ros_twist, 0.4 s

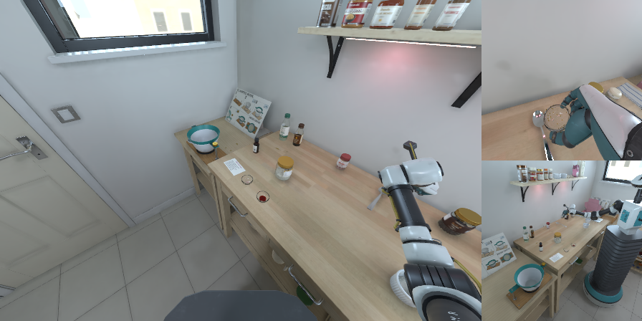R 500 -667 213, 43 -9 -90, -11 -99 5, 35, tips 14 12 124, 15 78 125, 7 45 63, -10 43 56, -22 42 51. Base. Head 0 41. Camera 77 -7 719, 75 0 -66, 0 -100 0

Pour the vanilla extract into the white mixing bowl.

twist: {linear: {x: -0.074, y: -0.113, z: -0.097}, angular: {x: -0.04, y: -0.39, z: -0.54}}
gripper: {position: 0.020}
thumb: {thumb_x: 0.000, thumb_y: 0.000, thumb_z: 0.000}
index: {index_x: 0.000, index_y: 0.000, index_z: 0.000}
middle: {middle_x: 0.000, middle_y: 0.000, middle_z: 0.000}
ring: {ring_x: 0.000, ring_y: 0.000, ring_z: 0.000}
little: {little_x: 0.000, little_y: 0.000, little_z: 0.000}
cmd_vel: {linear: {x: 0.000, y: 0.000}, angular: {z: 0.000}}
head: {pan: 0.00, tilt: 0.00}
